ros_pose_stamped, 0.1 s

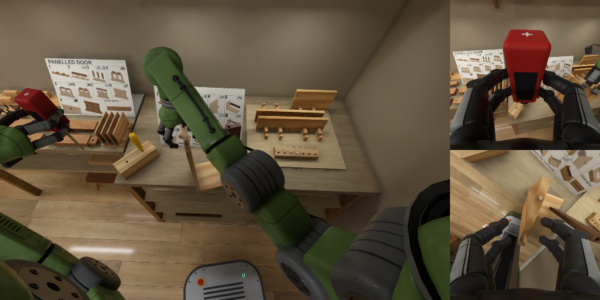R 522 74 1142, 2 1 -100, 46 -89 0, 52, tips 19 -34 147, 18 34 147, -18 33 147, -18 -34 147. L 507 372 1285, 88 -32 -35, -34 -94 0, 35, tips 19 25 146, 18 -25 145, -18 -25 145, -18 25 146. Base. Camera 106 -6 1666, 55 -8 -83, -13 -99 0
right_pose: {position: {x: 0.5217, y: 0.0741, z: 1.1423}, orientation: {x: -0.972, y: -0.235, z: -0.009, w: 0.003}}
right_gripper: {position: 0.0523}
right_thumb: {thumb_x: 0.0187, thumb_y: -0.0340, thumb_z: 0.1469}
right_index: {index_x: 0.0184, index_y: 0.0343, index_z: 0.1469}
right_middle: {middle_x: -0.0184, middle_y: 0.0334, middle_z: 0.1469}
right_ring: {ring_x: -0.0184, ring_y: -0.0337, ring_z: 0.1470}
left_pose: {position: {x: 0.5069, y: 0.3725, z: 1.2852}, orientation: {x: 0.808, y: -0.142, z: 0.563, w: 0.100}}
left_gripper: {position: 0.0346}
left_thumb: {thumb_x: 0.0191, thumb_y: 0.0252, thumb_z: 0.1463}
left_index: {index_x: 0.0184, index_y: -0.0254, index_z: 0.1453}
left_middle: {middle_x: -0.0184, middle_y: -0.0255, middle_z: 0.1450}
left_ring: {ring_x: -0.0184, ring_y: 0.0252, ring_z: 0.1462}
base: {forward: 0.0000, left: 0.0000, turn_left: 0.000}

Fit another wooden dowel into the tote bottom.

right_pose: {position: {x: 0.5197, y: 0.0737, z: 1.1365}, orientation: {x: -0.972, y: -0.234, z: 0.000, w: 0.003}}
right_gripper: {position: 0.0524}
right_thumb: {thumb_x: 0.0188, thumb_y: -0.0341, thumb_z: 0.1469}
right_index: {index_x: 0.0184, index_y: 0.0344, index_z: 0.1469}
right_middle: {middle_x: -0.0184, middle_y: 0.0336, middle_z: 0.1468}
right_ring: {ring_x: -0.0184, ring_y: -0.0338, ring_z: 0.1469}
left_pose: {position: {x: 0.5054, y: 0.3717, z: 1.2866}, orientation: {x: 0.807, y: -0.143, z: 0.564, w: 0.100}}
left_gripper: {position: 0.0197}
left_thumb: {thumb_x: 0.0189, thumb_y: -0.0120, thumb_z: 0.1282}
left_index: {index_x: 0.0154, index_y: 0.0256, index_z: 0.1123}
left_middle: {middle_x: -0.0214, middle_y: 0.0246, middle_z: 0.1140}
left_ring: {ring_x: -0.0224, ring_y: -0.0248, ring_z: 0.1162}
